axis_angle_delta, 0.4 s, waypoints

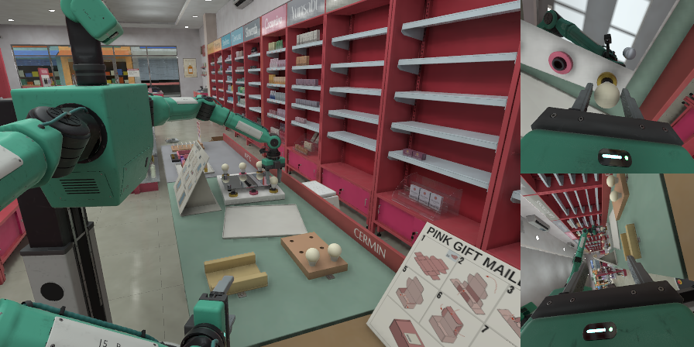R 413 -350 183, 22 96 -16, 0 -16 -99, 74. L 580 635 91, 0 -1 -100, 91 42 -1, 54. Base. Camera 465 -875 618, 3 95 -30, 100 -4 -2

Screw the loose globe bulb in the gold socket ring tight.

right position: 0.0 0.0 0.0; rotation: 0.93 0.36 -0.05 0.1
left position: 0.0 0.0 -0.2; rotation: 0.00 0.02 1.00 13.2; gripper: 4.9
base: 0.0 0.0 0.0
